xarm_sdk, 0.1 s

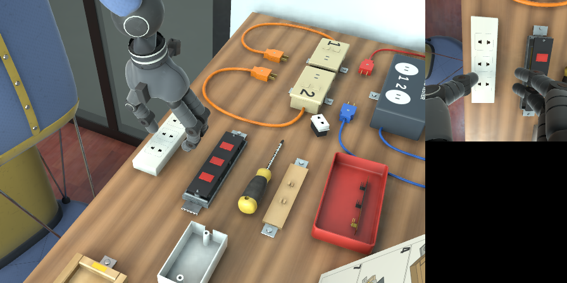R 421 197 64, 2 15 -99, 97 24 6, 62, tips 0 -43 176, 15 41 178, -15 41 178. Base. Camera 890 -241 660, -46 55 -70, 76 65 1
arm.set_servo_cartesian([420.5, 196.6, 63.6, 176.4, -8.3, 104.3])
arm.set_gripper_position(343)
arm.move_thumb(0.0, -42.7, 176.4)
arm.move_index(15.2, 41.3, 178.0)
arm.move_middle(-15.2, 41.3, 178.2)
base.move(0.0, 0.0, 0.0)

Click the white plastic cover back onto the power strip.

arm.set_servo_cartesian([394.8, 204.2, 62.0, 176.4, -10.6, 104.3])
arm.set_gripper_position(344)
arm.move_thumb(0.0, -43.0, 176.4)
arm.move_index(15.2, 41.6, 178.0)
arm.move_middle(-15.2, 41.9, 178.2)
